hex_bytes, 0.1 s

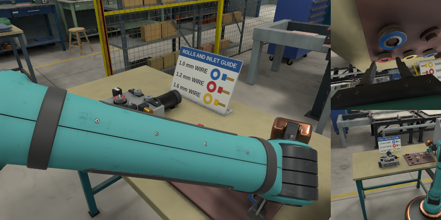R 248 411 384, 36 70 62, -87 0 50, 54. Camera 443, -1 51 86, 100 2 0

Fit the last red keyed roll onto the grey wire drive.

807801805800800800824
